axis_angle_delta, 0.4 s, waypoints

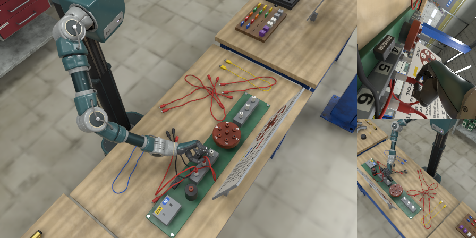R 662 -195 922, 96 -20 -22, 23 96 16, 0, tips 16 37 105, 19 54 108, 7 45 63, -10 42 56, -22 41 51. Base. Camera 888 -722 2181, -30 44 -85, 87 49 -5

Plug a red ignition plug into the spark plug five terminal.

position: -0.1 -0.1 0.0; rotation: -0.93 0.38 -0.01 2.1; gripper: 0.0; thumb: 0.5 1.7 -1.1; index: 0.4 -1.7 -1.2; middle: 0.0 0.0 0.0; ring: 0.0 0.0 0.0; little: 0.0 0.0 0.0
